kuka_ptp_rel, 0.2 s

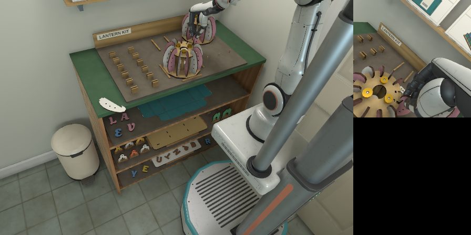R joints 10 6 114 27 30 -56, 647 -20 1042, 5 3 -100, 98 20 6, 0, tips 22 55 176, 34 75 178, 10 76 178, -15 61 80, -31 59 72. Torso joints 530. Base. Camera -265 678 1699, 54 -37 -75, -50 -86 7

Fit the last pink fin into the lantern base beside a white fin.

PTP_REL {A1 -0.30, A2 0.13, A3 0.52, A4 0.70, A5 -0.80, A6 -0.17}
